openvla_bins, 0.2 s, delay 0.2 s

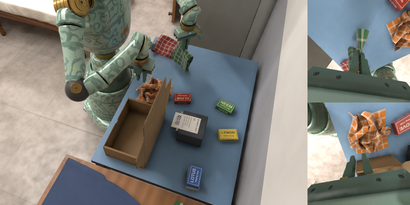R -55 -108 1195, -1 56 83, 94 29 -19, 18. L 150 -269 1294, -1 56 83, -91 33 -24, 4. Base. Camera 1063, 0 -56 -83

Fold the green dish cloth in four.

128 128 128 128 128 128 42 121 130 127 128 142 148 9 128 128 128
